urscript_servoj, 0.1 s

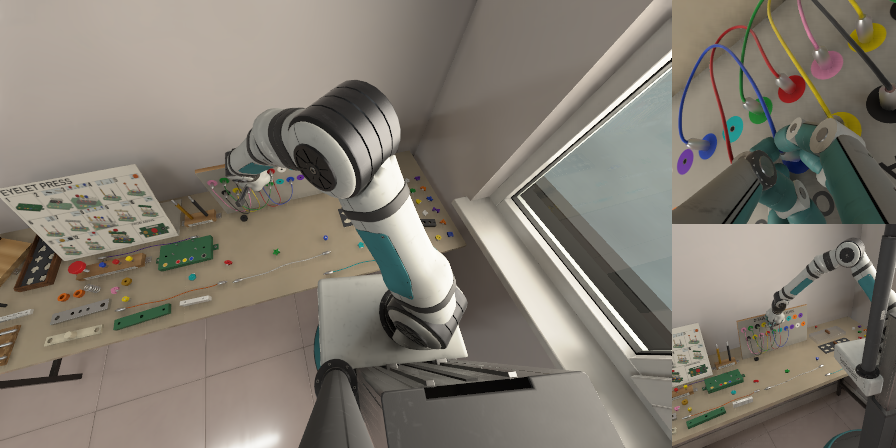R joints -47 31 103 -48 26 76, 562 415 204, 55 10 -83, 81 15 56, 33, tips 0 28 100, 6 -6 143, 12 18 149, -18 17 143, -7 -6 144. Torso joints 709. Base. Camera 1 183 837, 48 -4 -87, -8 -100 0
servoj([-0.8126, 0.5334, 1.7919, -0.8370, 0.4588, 1.3279])
rq_move(202)
set_thumb([0.000, 0.028, 0.100])
set_index([0.006, -0.006, 0.143])
set_middle([0.012, 0.018, 0.149])
set_ring([-0.018, 0.017, 0.143])
set_little([-0.007, -0.006, 0.144])
set_torso([0.709])
set_base([0.000, 0.000, 0.0000])

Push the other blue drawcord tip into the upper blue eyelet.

servoj([-0.8177, 0.5285, 1.8172, -0.9625, 0.4360, 1.4536])
rq_move(163)
set_thumb([0.000, 0.028, 0.101])
set_index([-0.011, 0.003, 0.131])
set_middle([0.017, 0.035, 0.153])
set_ring([-0.023, 0.036, 0.149])
set_little([0.011, 0.002, 0.131])
set_base([0.000, 0.000, -0.0010])
